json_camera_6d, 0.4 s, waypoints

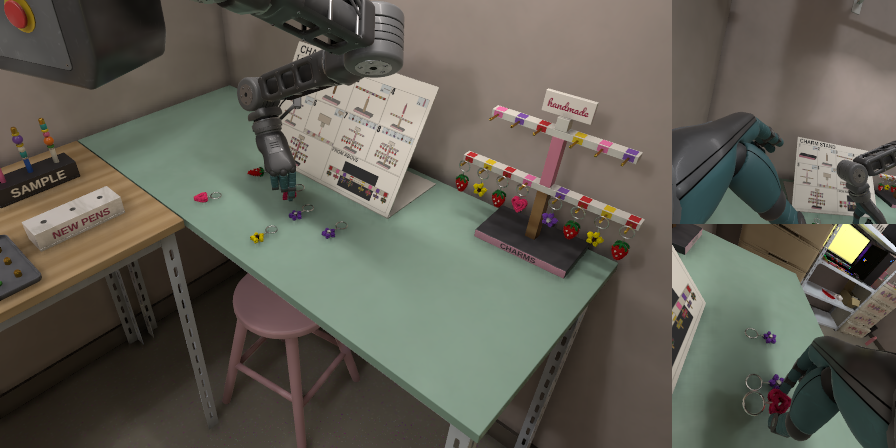R -108 -73 1207, 5 75 65, 31 61 -73, 15, tips 15 25 124, 16 65 125, 6 44 63, -10 42 56. L -543 -370 1127, 83 54 15, -45 79 -41, 96, tips 15 12 123, 21 -106 124, 4 -106 125, -13 -107 122. Base. Camera 724, 0 -79 -61
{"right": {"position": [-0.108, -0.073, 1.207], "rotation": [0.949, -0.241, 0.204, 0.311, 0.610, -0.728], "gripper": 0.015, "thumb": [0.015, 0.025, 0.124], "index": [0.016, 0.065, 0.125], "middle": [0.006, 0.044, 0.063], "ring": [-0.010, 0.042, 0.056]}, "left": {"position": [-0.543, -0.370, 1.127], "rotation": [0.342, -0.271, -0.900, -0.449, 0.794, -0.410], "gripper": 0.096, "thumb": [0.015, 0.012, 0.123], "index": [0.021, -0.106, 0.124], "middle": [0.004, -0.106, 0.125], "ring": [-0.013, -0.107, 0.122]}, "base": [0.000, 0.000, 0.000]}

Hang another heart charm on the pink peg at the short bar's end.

{"right": {"position": [-0.044, -0.101, 1.175], "rotation": [0.911, -0.412, 0.019, 0.333, 0.709, -0.622], "gripper": 0.001, "thumb": [0.016, 0.039, 0.121], "index": [0.017, 0.052, 0.122], "middle": [0.006, 0.044, 0.063], "ring": [-0.010, 0.044, 0.055]}, "left": {"position": [-0.542, -0.370, 1.126], "rotation": [0.343, -0.271, -0.900, -0.449, 0.794, -0.410], "gripper": 0.096, "thumb": [0.015, 0.012, 0.123], "index": [0.021, -0.106, 0.124], "middle": [0.004, -0.106, 0.125], "ring": [-0.013, -0.107, 0.122]}, "base": [0.000, 0.000, 0.000]}
